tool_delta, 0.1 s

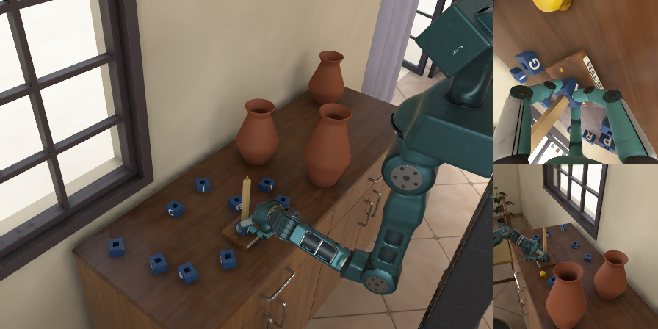R 61 1053 1028, -45 81 37, -22 30 -93, 32, tips 0 -34 153, 3 2 143, -31 18 153. Base. Camera 1094, 3 61 79, 100 -5 0

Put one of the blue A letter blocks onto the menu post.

R500500500500500500503t500499500i502501501m499501500
